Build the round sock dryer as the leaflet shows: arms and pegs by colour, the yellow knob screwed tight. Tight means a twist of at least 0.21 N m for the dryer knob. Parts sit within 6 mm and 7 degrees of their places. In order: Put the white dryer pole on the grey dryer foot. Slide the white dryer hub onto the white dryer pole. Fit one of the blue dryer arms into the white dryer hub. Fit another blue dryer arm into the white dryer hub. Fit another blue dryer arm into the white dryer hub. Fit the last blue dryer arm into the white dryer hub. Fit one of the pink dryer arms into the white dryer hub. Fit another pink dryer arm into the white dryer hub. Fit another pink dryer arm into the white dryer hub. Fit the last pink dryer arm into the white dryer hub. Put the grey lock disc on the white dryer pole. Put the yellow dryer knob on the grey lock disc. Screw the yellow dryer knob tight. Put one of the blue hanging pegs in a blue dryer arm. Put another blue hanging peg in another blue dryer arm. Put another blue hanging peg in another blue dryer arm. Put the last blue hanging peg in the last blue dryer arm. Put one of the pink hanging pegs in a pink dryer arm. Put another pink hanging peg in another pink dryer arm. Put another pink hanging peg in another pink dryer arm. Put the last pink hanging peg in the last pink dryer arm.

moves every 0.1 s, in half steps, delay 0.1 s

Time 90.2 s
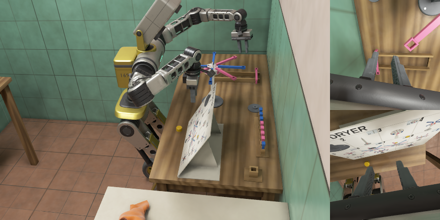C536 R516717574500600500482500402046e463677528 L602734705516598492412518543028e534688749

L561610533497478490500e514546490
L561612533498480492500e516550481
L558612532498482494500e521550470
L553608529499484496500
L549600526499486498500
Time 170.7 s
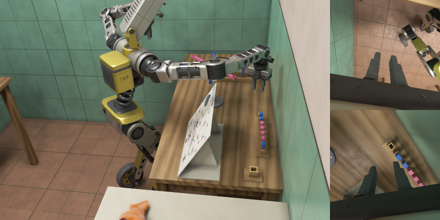C536 R605754622500600500590500457034e543692586 L461717755500600500477500403020e396685780

R516596442500440500500
R510576463501460498500
R505552483501480498500
R502526492
hold
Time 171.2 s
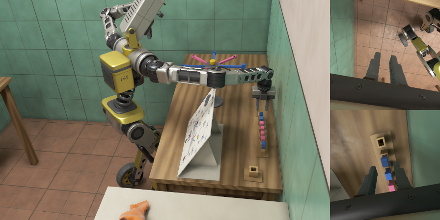C536 R607770614500600500598500481034e543699585 L461717755500600500477500403020e396685780

R502500501500500500500
hold
hold
R499514504
R498528506500498500500
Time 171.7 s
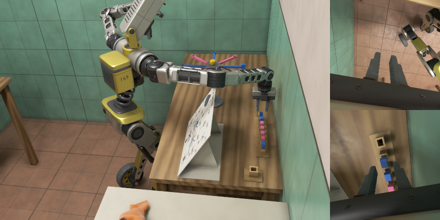C536 R607771615500600500598500481034e543700585 L461717755500600500477500403020e396685780

R499532504
R500528500
R500518500
R500506500500500500466
hold
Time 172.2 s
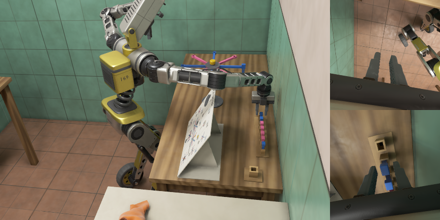C536 R607777615500600500598500482020e544702586 L461717755500600500477500403020e396685780

hold
hold
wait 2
R500478500
R500454500
R499434502
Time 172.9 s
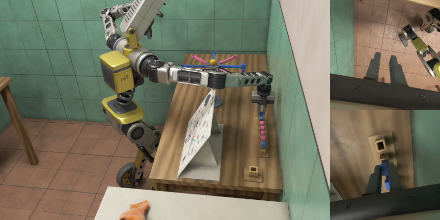C536 R607772615500600500598500482015e543700585 L461717755500600500477500403020e396685780

R495424503e493466490
R479410507
R464398511
R450394515
R443394517
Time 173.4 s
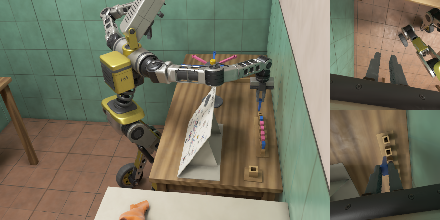C536 R602750617501600500598499482015e539691578 L461717755500600500477500403020e396685780

R436396520
R432398520
R428402521
R423408524
R413418528e486476490
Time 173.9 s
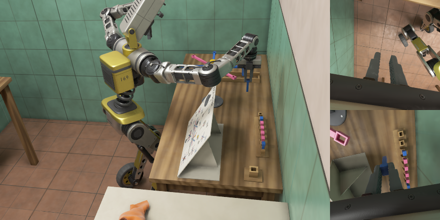C536 R584722622501600500598499482015e534686573 L461717755500600500477500403020e396685780

R405430529
R393454532
R388480535
R390504536
R400518532
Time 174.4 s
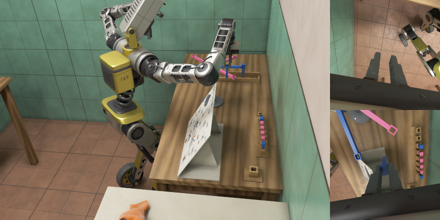C536 R556709630501600500598499482015e531684569 L461717755500600500477500403020e396685780

R427524523
R454524514
R479516509
hold
hold
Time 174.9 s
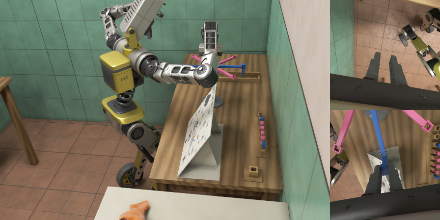C536 R542714635500600500598500482015e530685569 L461717755500600500477500403020e396685780

R500500500
hold
R498504501
R498510501
R499516502
R500520500
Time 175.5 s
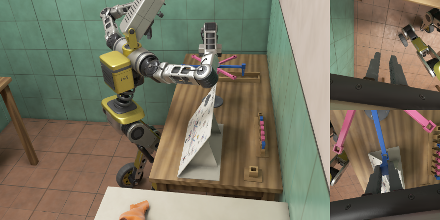C536 R542717635500600500598500482015e530686568 L461717755500600500477500403020e396685780

R500526500
R500532500
R500538500
R500538500
R500536500
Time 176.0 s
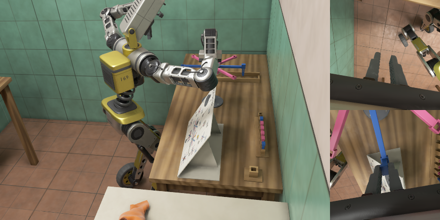C536 R542725635500600500598500482015e530689567 L461717755500600500477500403020e396685780

R500536500e494504492
R500530500e495502495
R500518500
hold
R500502500
